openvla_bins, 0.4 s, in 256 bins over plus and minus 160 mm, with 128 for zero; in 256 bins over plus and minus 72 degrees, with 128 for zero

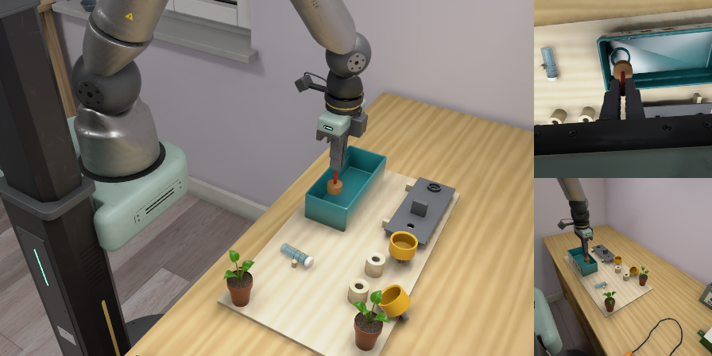R 137 -31 1006, 0 80 60, 53 -51 68, 6. Camera 722, 0 -80 -60

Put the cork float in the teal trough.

126 134 130 128 128 128 14
